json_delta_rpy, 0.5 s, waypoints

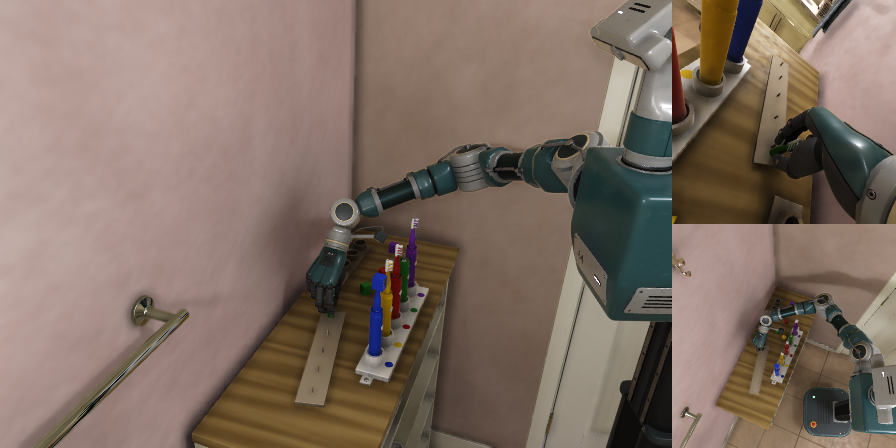R 526 -330 899, 0 0 -100, 42 91 0, 14, tips 15 31 124, 24 59 126, 6 62 125, -10 40 66, -21 39 60. Base. Camera 489 792 1703, 2 -89 -46, -100 -3 1

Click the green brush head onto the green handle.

{"arm": {"position": {"x": -0.1, "y": 0.0, "z": 0.0}, "grip": 0.00, "thumb": {"thumb_x": -0.1, "thumb_y": 2.3, "thumb_z": 0.2}, "index": {"index_x": -0.3, "index_y": -6.0, "index_z": -0.7}, "middle": {"middle_x": 0.0, "middle_y": -4.9, "middle_z": 0.2}, "ring": {"ring_x": 0.0, "ring_y": 0.0, "ring_z": 0.2}, "little": {"little_x": 0.2, "little_y": 0.0, "little_z": 0.0}}, "base": {"forward": 0.0, "left": -0.1, "turn_left": 0.0}}
